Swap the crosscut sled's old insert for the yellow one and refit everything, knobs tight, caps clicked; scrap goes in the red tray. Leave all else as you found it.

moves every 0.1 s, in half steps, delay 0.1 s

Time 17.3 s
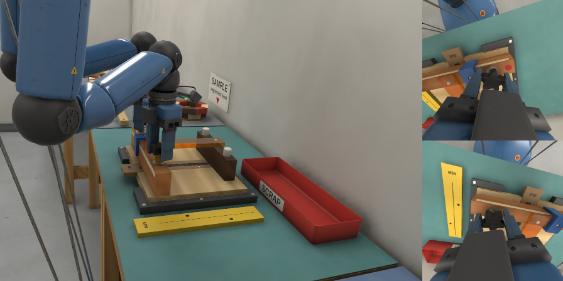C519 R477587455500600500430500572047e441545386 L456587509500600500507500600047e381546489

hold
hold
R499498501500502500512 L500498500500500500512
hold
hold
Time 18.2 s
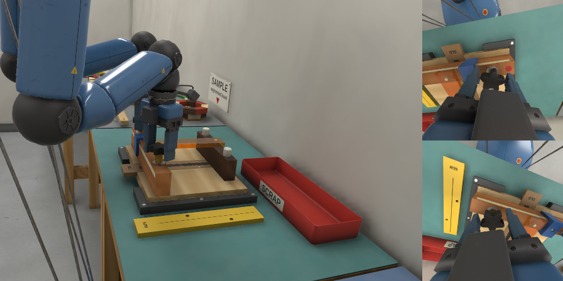C519 R477587456500600500424500564059e441545386 L456587509500600500497500600059e381546489

R501500499500548500500 L500500500500548500500
R501500499500592500500 L500500500500592500500
R499500499500610500500 L500500500500610500500
R499500499500614500500 L499500499500614500500
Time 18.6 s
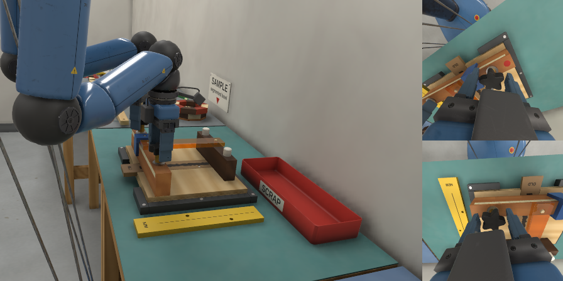C519 R477587456500600500461500592059e441545386 L456587509500600500543500590059e381546489

R500500500500614500500 L499498499500614500500
R500500500500614500500 L500498500500614500500
R500500500500614500500 L500500500500614500500
R500500500500614500500 L500500500500614500500
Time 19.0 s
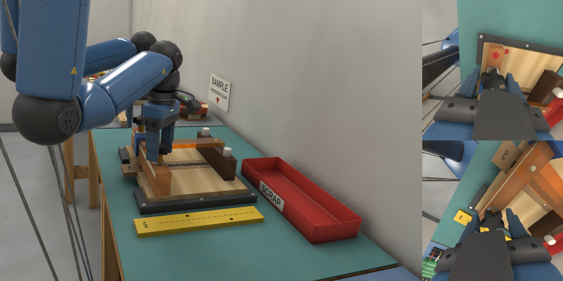C519 R477587456500600500546500589059e441545386 L456587509500600500597500526059e381546489

R500498500500616500500 L500500500500614500500
R500498500500614500500 L500500500501614501500
R500500500500614500500 L500500500501614501500
R499500501500616500500 L500498500500616500500
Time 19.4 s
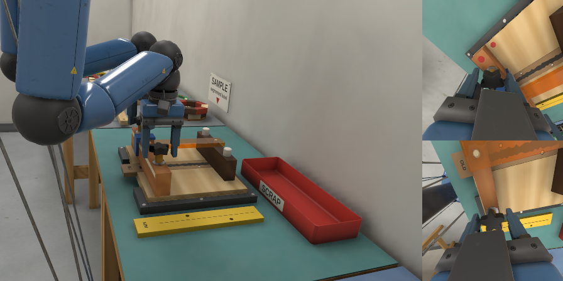C519 R477587456500600500598500522059e441545386 L456587509500600501582500442059e381546489

R500500500500614500500 L500498500499616501500
R500500500500614500500 L500500500499614501500
R500500500500614500500 L500500500500614500500
R500498500500614500500 L500500500500614500500
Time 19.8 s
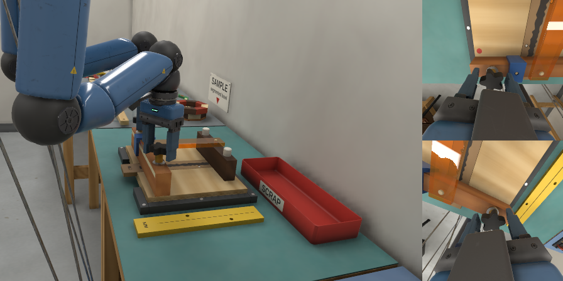C519 R477587456500600500579500439059e441545386 L456587509500600500508500400059e381546490

R499498499500614500500 L500500500500614500500
R500500500500614500500 L500498500500614500500
R500500500500614500500 L500498500500614500500
R500500500500614500500 L500500500500614500500
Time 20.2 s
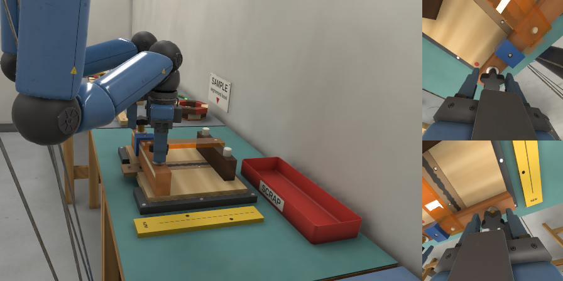C519 R477587456500600500504500400059e441545386 L456587509500600500428500430059e381546490

R500500500500616500500 L500500500500616500500
R500500500500608500500 L500500500500608500500
R500498500500566500500 L500500500500566500500
R500498500500522500500 L500500500500522500500
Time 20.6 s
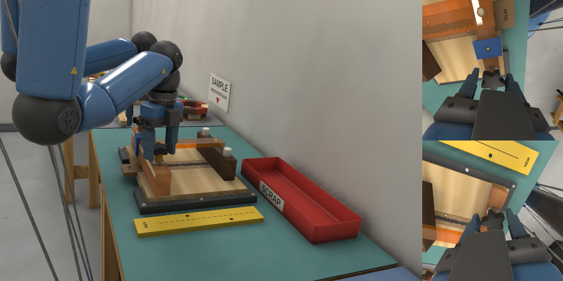C519 R477587456500600500431500428059e441545386 L456587509500600500400500503059e381546490

hold
hold
R500500500500500500474 L500498500500500500474
hold
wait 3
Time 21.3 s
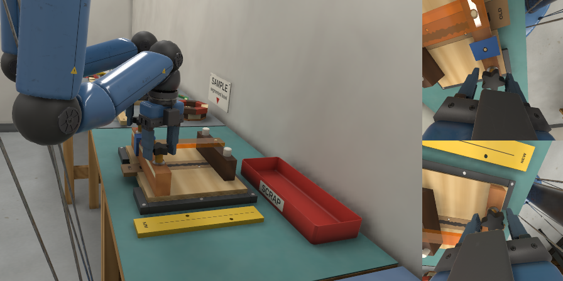C519 R477587456500600500428500431056e441545386 L456587509500600500400500508059e381546490

L500500500
hold
hold
R499500501500472500500 L503500500500474500500
R499500501500426500500 L503500500501426499500
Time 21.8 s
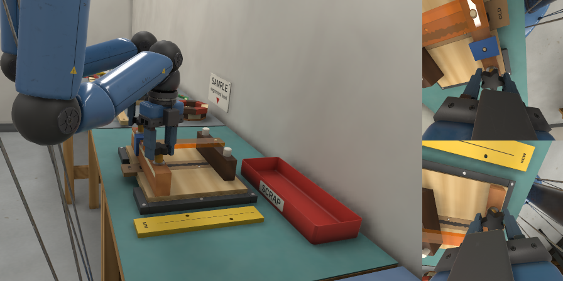C519 R477587456500600500428500431047e441545386 L456587509499600500400499507047e381546490

R500500500500396500500 L503500500501396499500
R500500500500386500500 L503500500501386499500
R500500500500386500500 L501500501501384499500
R500500500500386500500 L501500501501384499500
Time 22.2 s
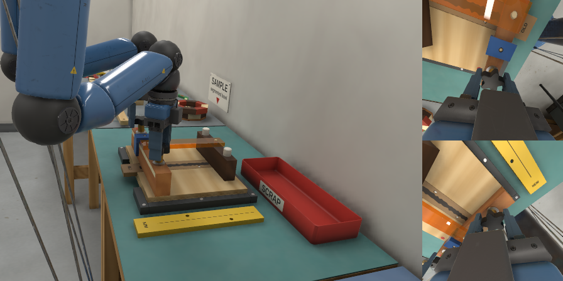C519 R477587456500600500489500401047e441545386 L456586509499600500418500443047e381546490

R500500500500384500500 L501500501501384499500
R500500500500384500500 L501500501500384500500
R500500500500386500500 L501500501500384500500
R501500499500386500500 L501500501501384499500
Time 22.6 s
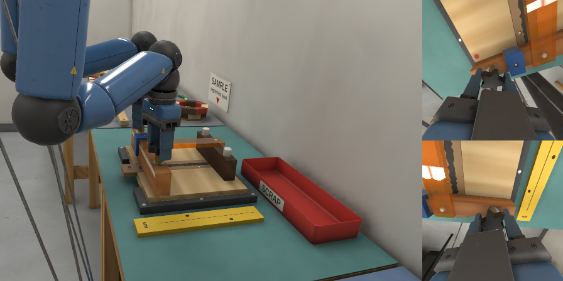C519 R477587456500600500569500428047e441545386 L456586509499600500492500400047e381546490

R501500499500386500500 L500500500501384499500
R501500499500386500500 L500500500500386500500
R501500499500386500500 L500500500500386500500
R501500499500386500500 L500500500499386499500
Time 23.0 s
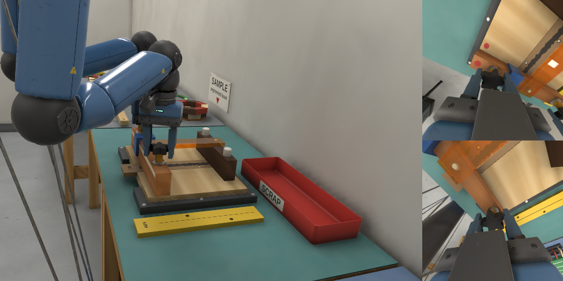C519 R477587456500600500600500507047e441545386 L456586509500600501572501430047e381546490

R503500500500384500500 L500500500499384499500
R501500501500386500500 L500500500501386499500
R501500501500386500500 L500500500501386499500
R501500501500386500500 L500500500500386497500
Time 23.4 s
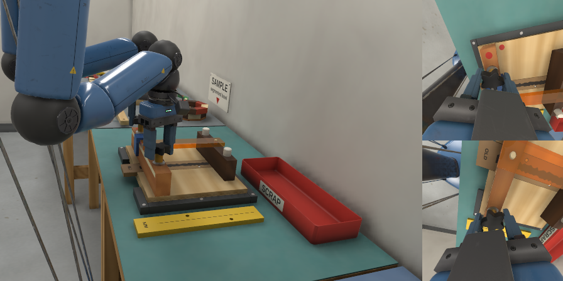C519 R477587456500600500559500581047e441545386 L456586509499600501599501510047e381546490

R501500501500386500500 L499500499500386497500
R501498501500384500500 L499500499501384499500
R501498501500384500500 L499500499501384499500
R501498501500386500500 L501500499501386499500
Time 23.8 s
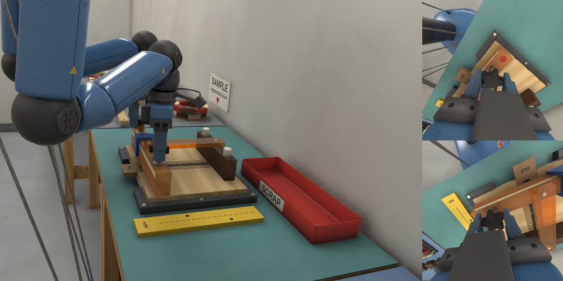C519 R477586455500600500475500597047e441545386 L456586509499600500556500583046e381546490

R501500501500412500500 L501500499501412499500
R500500503500458500500 L501500499501458499500
hold
hold
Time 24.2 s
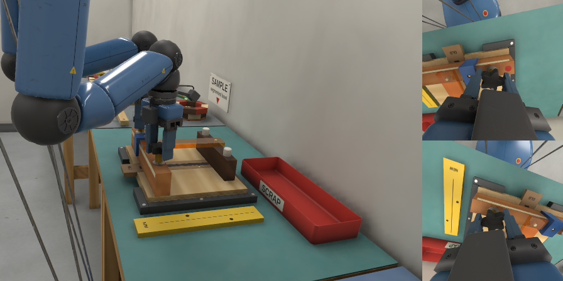C519 R477586455500600500424500565047e441545386 L456586509499600500497500600046e381546490

R500500503500500500512 L501500499501502499513
hold
hold
hold
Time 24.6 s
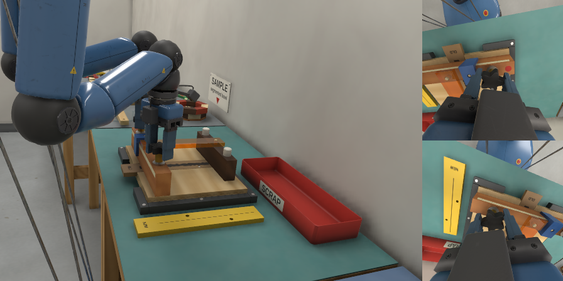C519 R477586456500600500423500564054e441545386 L456586509500600499496501600047e381546490

R500498500500510500500 L500500500501508499500
R499498499500550500500 L500500500500548500500
R499500499500592500500 L500500500500592500500
R500500500500610500500 L500500500500612500500
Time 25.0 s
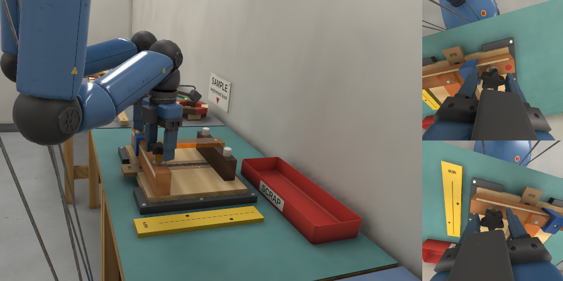C519 R477586456500600500435500576059e441545386 L456586509500600500512500599059e381546489

R500500500500614500500 L500500500500614500500
R500500500500614500500 L500500500500614500500
R500500500499614499500 L500500500500614500500
R500498500499614499500 L500498500500614500500
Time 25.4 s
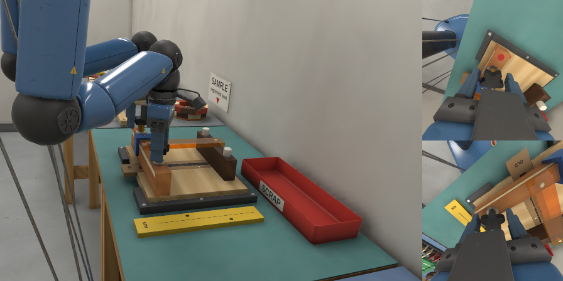C519 R477586456500600500504500600059e441545386 L456586509500600500577500564059e381546490

R500498500500614500500 L500498500500614500500
R500500500500614500500 L500500500500614500500
R500500500500616500500 L500500500500614500500
R500500500500614500500 L500500500500614500500
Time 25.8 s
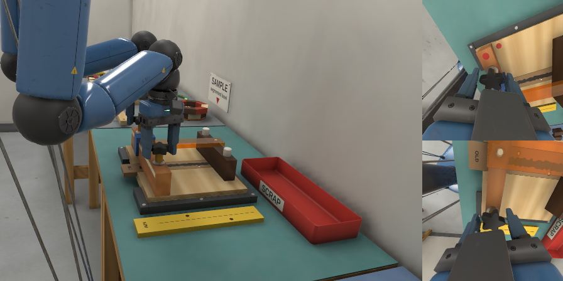C519 R477586456500600500579500561059e441545386 L456586509500600500598500482059e381546490

R500500500500614500500 L500500500500616500500
R500500500500614500500 L499500499500614500500
R500500500500614500500 L499500499500614500500
R500500500501614499500 L500500500500614500500
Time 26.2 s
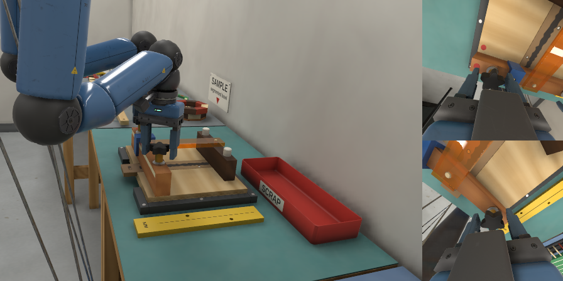C519 R477586456500600500595500468059e442545386 L456586509500600500540500408059e381546489

R500498500501614499500 L500500500500614500500
R499498499500614500500 L500498500501614501500
R500500500500616500500 L500498500501616501500
R500500500500614500500 L500500500500614500500
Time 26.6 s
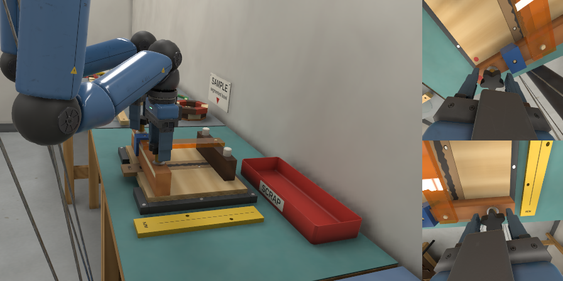C519 R477586456500600500536500407059e441545386 L456586509500600500455500411059e381546489

R500500500500614500500 L500500500499614501500
R500500500500614500500 L500500500500614500500
R500500500500606500500 L500500500500606500500
R500500500500566500500 L500500500500566500500
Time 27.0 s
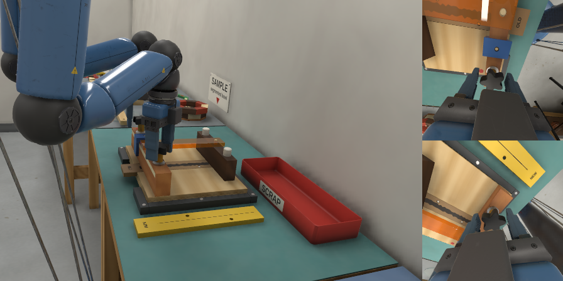C519 R477586456500600499451500413059e442545386 L456586509500600500402500478059e381546490

hold
R500498500501504499500
L500498500500500500500
hold
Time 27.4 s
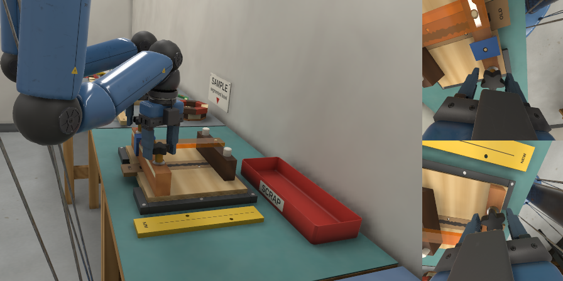C519 R477586456500600500428500431059e441545386 L456586509500600500400500507059e381546490

R500500500500498500474 L500500500500500500474
hold
hold
hold
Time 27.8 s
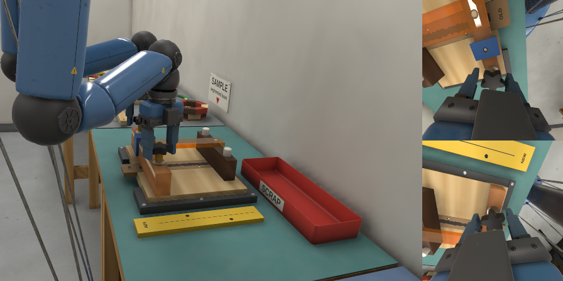C519 R477586456501600500428500430054e441545386 L456586509500600500400500507053e381546490

R500500500
hold
R500500500500492500500 L500498500500492500500
R500500500500452500500 L500498500500452500500
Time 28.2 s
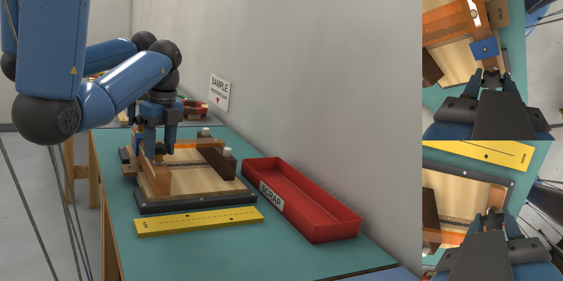C519 R477586456501600500429500430047e441545386 L456586509500600500400499507048e381546490

R500500500499408501500 L500498500501408499500
R500500500499390501500 L500498500501388499500
R500500500499388501500 L500498500500386500500
R500500500499386501500 L500498500500386500500
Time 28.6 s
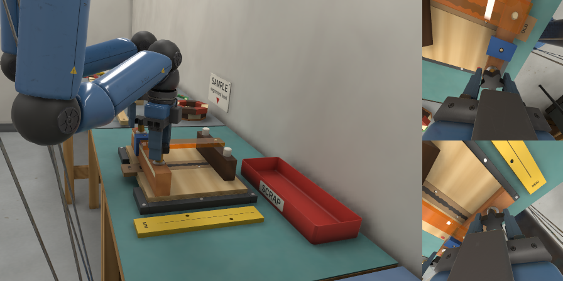C519 R477586456500600500489500401047e441545386 L456586509500600500419500442048e381546489

R500500500499386501500 L500498500501386499500
R500500500500386500500 L500498500501386499500
R500500500500386500500 L500498500500386500500
R500500500499384499500 L500498500501386501500
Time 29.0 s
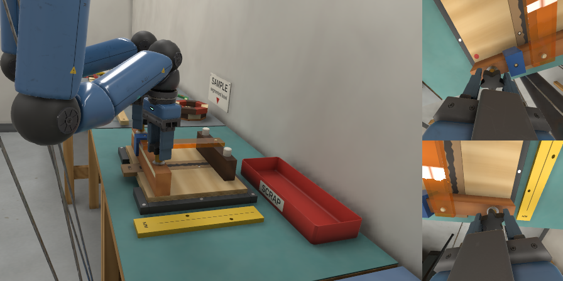C519 R477586456500600500569500427047e441545386 L456586509500600500492500400048e381546489

R500500500499384499500 L500498500501386501500
R500500500499386499500 L500498500501384501500
R500500500499386499500 L500498500501384501500
R500500500499386499500 L500498500501386501500
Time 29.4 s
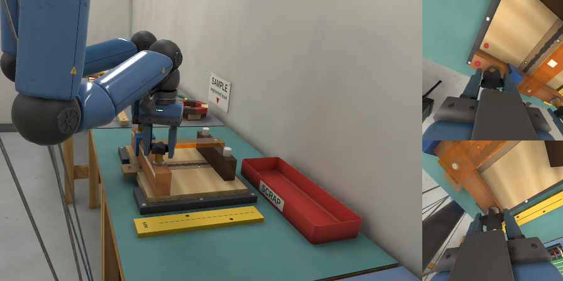C519 R477586456500600500600500507047e441545386 L456586509500600500572500430048e381546489

R501500501500386500500 L500498500501386501500
R501500501500384500500 L500498500501386501500
R500500500500384500500 L500498500501386501500
R500500500500386500500 L500498500500384500500
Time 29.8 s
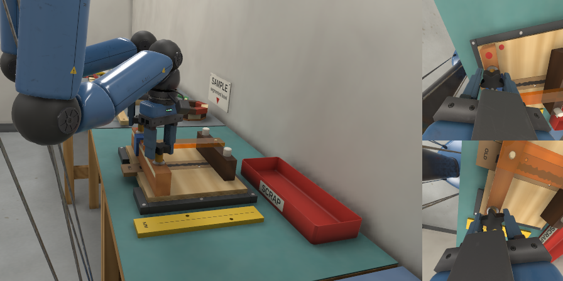C519 R477586456500600500559500581047e441545386 L456586509500600500599500510048e381546489

R500500500500386500500 L500498500500386500500
R500500500500386500500 L500500500500386500500
R500500500500386500500 L499500499500386500500
R500500500500386500500 L500498500500386500500
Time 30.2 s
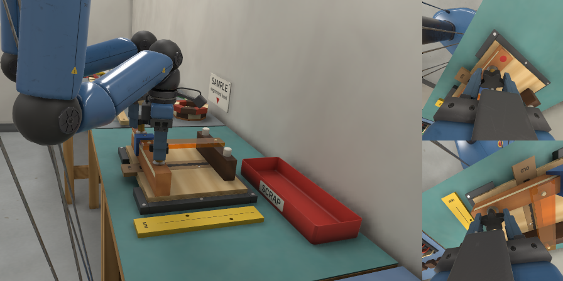C519 R477586456500600500476500597047e441545386 L456586509500600500556500583048e381546490

R500498500500392500500 L500498500500394500500
R500492500500434500500 L500494500500434500500
R500488500500478500500 L500488500500476500500
R500492500 L500490500
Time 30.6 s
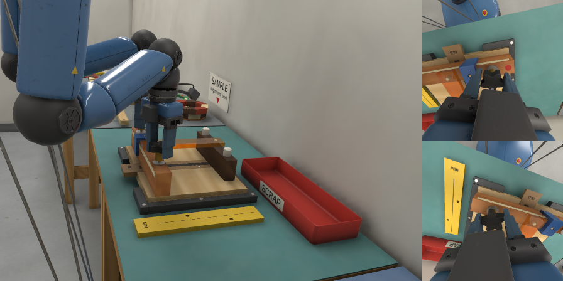C519 R477585456500600500424500565047e442545386 L456585509500600500497500600048e381546490

hold
R500498500
hold
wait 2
R503492500500502500500 L500490500500502500500
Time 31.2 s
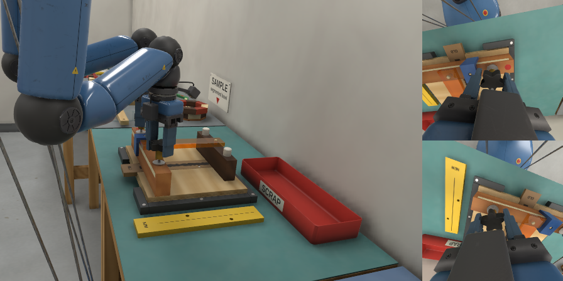C519 R477584456500600500424500565047e442545387 L456584509500600500497500600048e382546490

R507484501500510500500 L506482503500508500500
R519488506500536500500 L522488509500532500500
R530496511500562500500 L536500517500558500500
R540502515500578500500 L549506523500576500500
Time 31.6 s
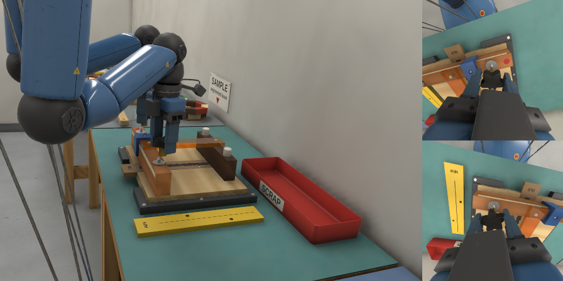C519 R480582456500600500438500578047e442545389 L459582511500600500514500599048e384546490

R544506514500584500500 L555510526500586500500
R544508514501586499500 L551516525500590500500
R539510514500586497500 L542526519500584500500
R533516511499582499500 L529550513501552499500
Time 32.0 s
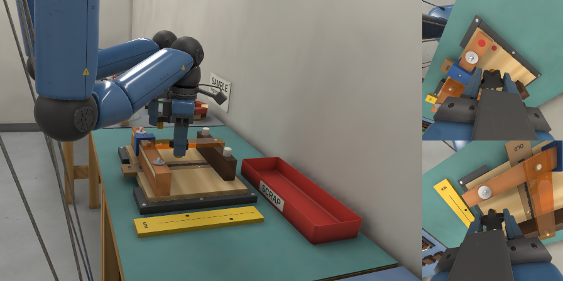C519 R490584460500600500497500600047e445546395 L471586516499600500571500570048e395546493

R529528510500572500500 L519572509500518497500
R521552506501544499500 L509568505
R516572504501514499500 L503550503500500500500
R507566501 L500532500
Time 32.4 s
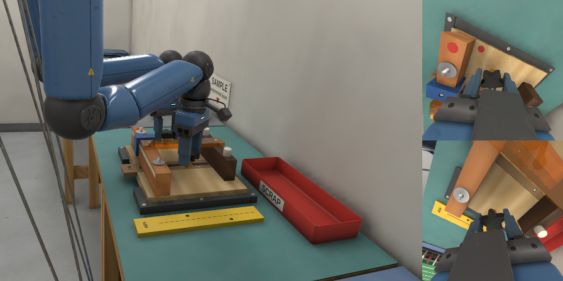C519 R495591462500600500539500592047e447546399 L475598518500600500581500558048e398546494

R503544500 L499516499
R500526500 L499506499
R499514499
R497506500
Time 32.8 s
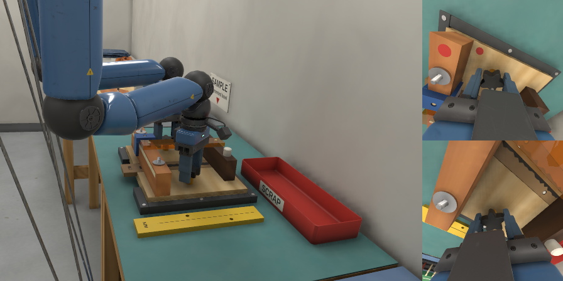C519 R496603462500600500539500592047e447546399 L475603518500600500581500558048e398546494

hold
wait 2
R500500500500500500510 L500500500500500500510
hold
hold
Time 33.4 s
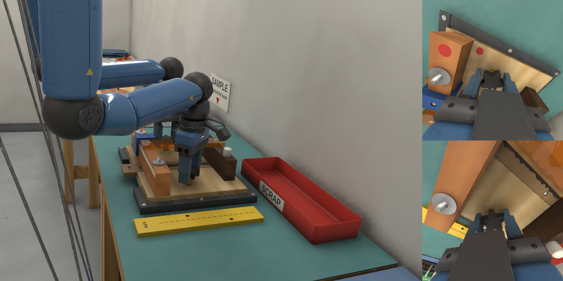C519 R496603462500600500539500592047e447546399 L475603518500600500581500558048e398546494

hold
hold
hold
R500490500 L500488500
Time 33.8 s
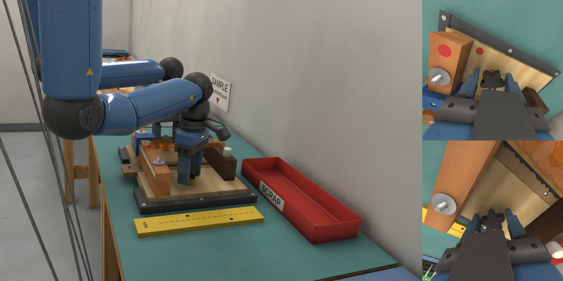C519 R496603462500600500539500592057e447546399 L475603518500600500581500558058e398546494

R500472500 L500470500
R500448500 L503448500
R501424501 L511424500
R507426507500514500500 L521426500500520500500
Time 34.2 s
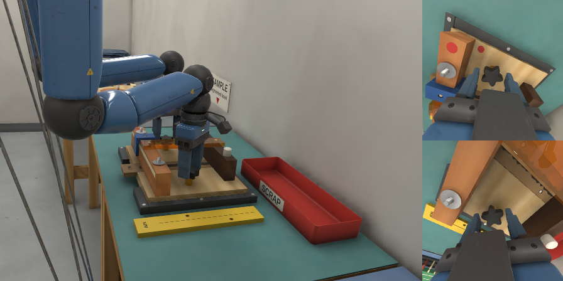C519 R496597462500600500539500592057e447546399 L475597518500600500581500558058e399546494

R516450512499538501500 L530452503500556500500
R523476516499562501500 L540478504500582500500
R526490522500582500500 L548490504499594501500
R529496524500592500500 L551496503499596501500
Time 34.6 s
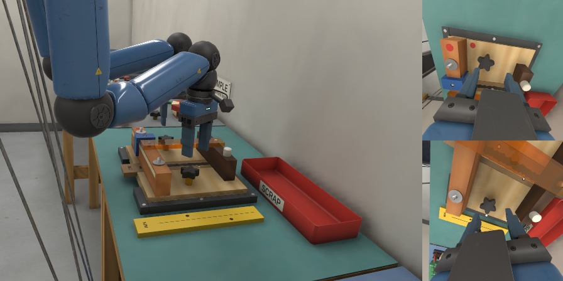C519 R499585464500600500562500578057e451546404 L481585518500600500597500525058e406545496

R531498526500594500500 L553498505500598500500
R531498526500594500500 L555498505501598499500
R532498524500594500500 L555498505500598500500
R532498524500594500500 L551500503500596500500
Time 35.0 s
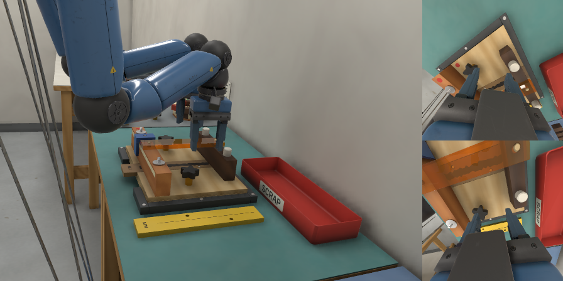C519 R506585470500600500598500518057e456546410 L493585519500600500588500453058e417542499

R531500526501594499500 L545504504499592499500
R531500526501594499500 L536514503500570500500
R532498527500594500500 L523526502501534499500
R529500524500592500500 L510526501500512500500
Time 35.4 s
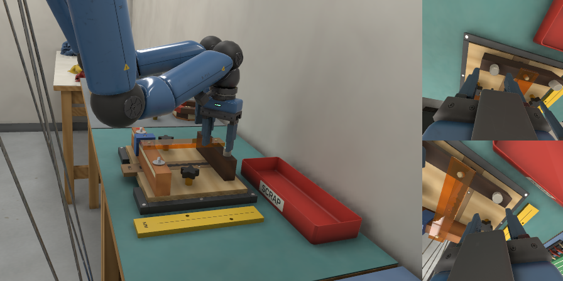C519 R513585475500600500586500449057e462544416 L503586520499600500541500409058e426538501

R523504519500588500500 L503516500
R518514513500564500500 L500506500
R513526509501530499500
R506526505501510499500
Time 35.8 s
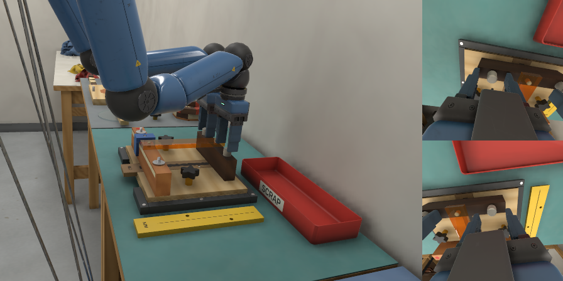C519 R519586480500600499540500408057e467543421 L505590520499600500535501407058e427538501

R501516501
R500506500
R500502500500498500500
hold
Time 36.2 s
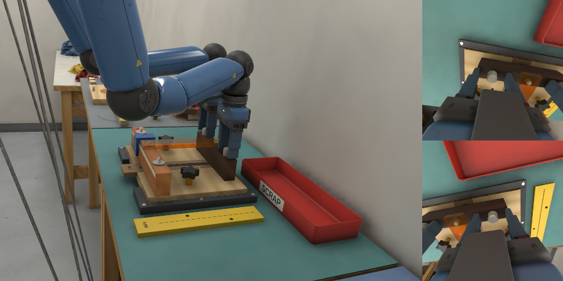C519 R520590480500600500536500407057e467543421 L505590520499600500536501407058e427538501

hold
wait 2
R497498500
L497498500
hold
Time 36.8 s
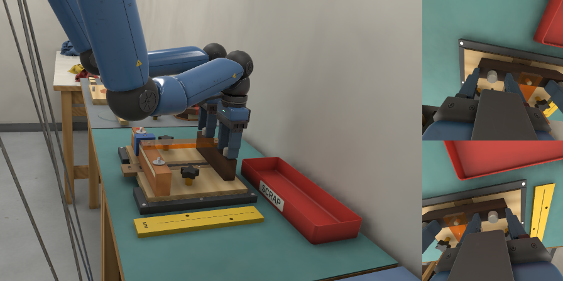C519 R520590480500600500536500407057e467543421 L505590520499600500536501407058e427538501

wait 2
R499500499500500500460 L500500500500500500460
R499500499500500500460 L500500500500500500460
R500498500500500500460 L500500500500500500460
hold
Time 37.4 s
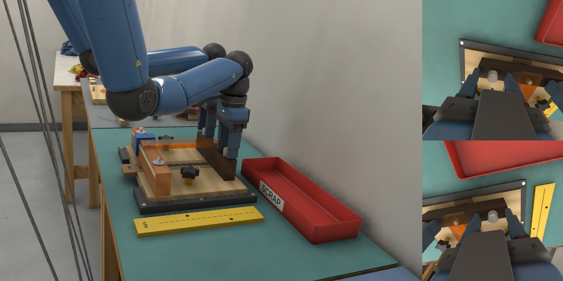C519 R519590480500600500536500407055e467543421 L504590520499600500536500407058e427538501

R500500500500500500465
L500498500501500499467
hold
L499500499
